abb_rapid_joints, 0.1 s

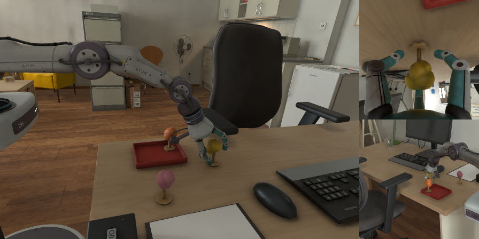R joints 11 78 38 34 -60, 674 -124 42, 48 -10 -87, 60 76 25, 62, tips 0 -38 123, 33 19 123, -33 19 123. Torso joints 565. Camera 397 -637 379, 28 88 -38, 96 -28 5
MoveAbsJ [11.5,77.5,38.4,34.5,-60.0], vmax, fine, tool0;
g_MoveTo 62.3;
Set_thumb [0.0,-37.7,123.1];
Set_index [32.7,18.9,123.0];
Set_middle [-32.9,19.0,123.2];
Set_torso [565.2];

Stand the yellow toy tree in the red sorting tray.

MoveAbsJ [11.5,78.3,39.4,32.5,-60.0], vmax, fine, tool0;
g_MoveTo 54.2;
Set_thumb [0.0,-32.7,123.1];
Set_index [28.7,16.9,123.0];
Set_middle [-29.0,16.0,123.2];
